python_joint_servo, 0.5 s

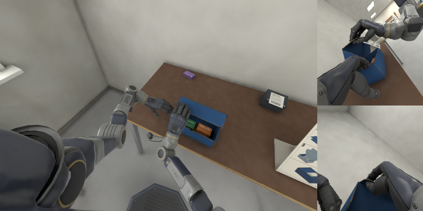R joints -58 13 12 58 -141 -77 127, 504 36 987, 99 -13 1, -1 0 100, 0, tips 15 41 122, 20 53 125, 5 54 125, -14 54 123, -28 53 110. L joints 15 42 -3 33 70 -100 -110, 520 116 846, -2 -57 -82, 5 82 -57, 80, tips 15 1 124, 20 -94 125, 3 -96 125, -13 -95 121, -28 -96 107. Torso joints 626. Base. Camera 98 23 1481, 60 18 -78, 30 -96 0
right.servo_j([-1.016, 0.234, 0.212, 1.008, -2.461, -1.336, 2.224])
right.gripper.move(0.000)
right.move_thumb(0.015, 0.041, 0.122)
right.move_index(0.020, 0.053, 0.125)
right.move_middle(0.005, 0.054, 0.125)
right.move_ring(-0.014, 0.054, 0.123)
right.move_little(-0.028, 0.053, 0.110)
left.servo_j([0.260, 0.735, -0.057, 0.573, 1.219, -1.742, -1.925])
left.gripper.move(0.080)
left.move_thumb(0.015, 0.001, 0.124)
left.move_index(0.020, -0.094, 0.125)
left.move_middle(0.003, -0.096, 0.125)
left.move_ring(-0.013, -0.095, 0.121)
left.move_little(-0.028, -0.096, 0.107)
torso.move(0.626)
base.move(0.000, 0.000, 0.000)

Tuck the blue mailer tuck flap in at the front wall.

right.servo_j([-0.983, 0.313, 0.268, 0.805, -2.548, -1.409, 2.357])
right.move_thumb(0.020, 0.073, 0.105)
right.move_index(0.019, 0.033, 0.115)
right.move_middle(0.005, 0.044, 0.120)
right.move_ring(-0.011, 0.047, 0.120)
right.move_little(-0.027, 0.050, 0.108)
left.servo_j([0.253, 0.735, -0.072, 0.565, 1.191, -1.718, -1.920])
left.gripper.move(0.065)
left.move_index(0.023, -0.087, 0.127)
left.move_middle(0.003, -0.079, 0.125)
left.move_ring(-0.013, -0.095, 0.122)
torso.move(0.624)
